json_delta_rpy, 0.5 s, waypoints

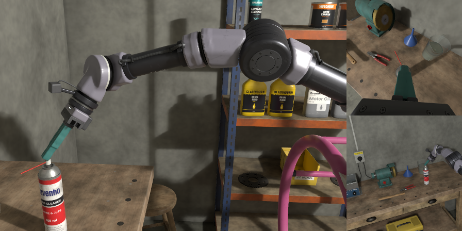R 315 -994 236, 33 -53 -78, -85 -52 0, 0. Camera 1029 -647 587, -95 -5 -32, -5 100 1

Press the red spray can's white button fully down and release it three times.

{"arm": {"position": {"x": -0.4, "y": 1.0, "z": -10.0}, "rotation": {"roll": 0.1, "pitch": 0.0, "yaw": 0.0}}}
